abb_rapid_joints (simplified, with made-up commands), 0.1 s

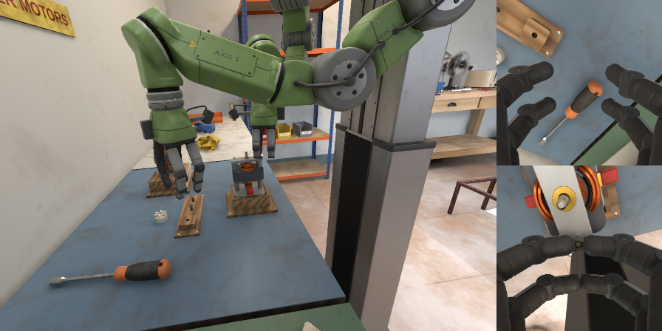R joints -59 -46 59 97 123 144 -74, 212 18 963, 0 0 -100, -25 -97 0, 5, tips 19 -11 130, 18 10 130, -18 7 129, -18 -7 129. L joints -4 -34 70 75 57 -144 4, 411 174 981, 0 0 -100, -54 84 0, 45, tips 18 30 146, 18 -31 147, -18 -30 146, -18 30 147. Torso joints 826. Base. Camera 311 593 1174, -8 -93 -37, -99 11 -6
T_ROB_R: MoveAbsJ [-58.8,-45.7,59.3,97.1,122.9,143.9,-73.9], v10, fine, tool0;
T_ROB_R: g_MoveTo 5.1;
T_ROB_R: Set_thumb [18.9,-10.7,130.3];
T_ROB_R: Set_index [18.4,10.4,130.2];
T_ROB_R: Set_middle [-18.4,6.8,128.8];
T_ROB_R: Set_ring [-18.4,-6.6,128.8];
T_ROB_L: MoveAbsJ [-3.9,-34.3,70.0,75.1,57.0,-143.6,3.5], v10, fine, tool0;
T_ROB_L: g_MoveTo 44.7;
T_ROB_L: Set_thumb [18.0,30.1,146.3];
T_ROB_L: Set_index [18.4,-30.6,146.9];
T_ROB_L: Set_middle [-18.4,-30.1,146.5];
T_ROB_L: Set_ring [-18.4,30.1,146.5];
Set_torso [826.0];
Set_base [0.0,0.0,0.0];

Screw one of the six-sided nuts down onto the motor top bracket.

T_ROB_R: MoveAbsJ [-58.4,-40.5,53.4,99.7,120.5,147.3,-49.3], v300, fine, tool0;
T_ROB_R: g_MoveTo 0.0;
T_ROB_R: Set_thumb [17.9,-9.7,129.3];
T_ROB_R: Set_index [18.4,8.4,129.2];
T_ROB_R: Set_middle [-18.4,7.4,128.3];
T_ROB_R: Set_ring [-18.4,-7.2,128.4];
T_ROB_L: g_MoveTo 44.5;
T_ROB_L: Set_thumb [18.0,29.3,146.7];
T_ROB_L: Set_index [18.4,-29.9,146.8];
T_ROB_L: Set_middle [-18.4,-29.4,146.8];
T_ROB_L: Set_ring [-18.4,30.2,146.5];
Set_base [0.2,0.0,0.0];
